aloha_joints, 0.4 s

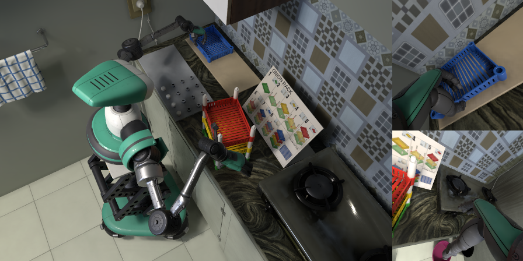R joints 122 106 -77 132 -101 100 -130, 341 -428 1143, 1 1 -100, 86 -51 0, 96, tips 15 -12 123, 21 106 124, 4 106 125, -13 107 122, -28 104 102. L joints 75 50 -57 47 74 -55 -8, 667 485 916, 0 0 -100, -100 -2 0, 28, tips 15 -25 125, 23 -68 125, 6 -68 126, -10 -40 66, -21 -39 59. Torso joints 254. Base. Camera -86 -947 2438, 24 49 -84, 89 -46 -1
[1.303, 0.877, -1.000, 0.828, 1.290, -0.955, -0.131, 0.29, 0.015, -0.025, 0.125, 0.023, -0.068, 0.125, 0.006, -0.068, 0.126, -0.010, -0.040, 0.066, -0.021, -0.039, 0.059, 2.123, 1.842, -1.348, 2.301, -1.761, 1.743, -2.261, 1.00, 0.015, -0.012, 0.123, 0.021, 0.106, 0.124, 0.004, 0.106, 0.125, -0.013, 0.107, 0.122, -0.028, 0.104, 0.102, 0.254, 0.000, 0.000, 0.000]

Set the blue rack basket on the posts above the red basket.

[1.250, 0.848, -0.989, 0.781, 1.299, -0.893, -0.164, 0.12, 0.016, -0.034, 0.123, 0.023, -0.064, 0.124, 0.006, -0.063, 0.124, -0.010, -0.040, 0.065, -0.021, -0.039, 0.059, 2.123, 1.842, -1.348, 2.302, -1.761, 1.744, -2.261, 1.00, 0.015, -0.012, 0.123, 0.021, 0.106, 0.124, 0.004, 0.106, 0.125, -0.013, 0.107, 0.122, -0.028, 0.104, 0.102, 0.254, 0.000, 0.000, 0.000]
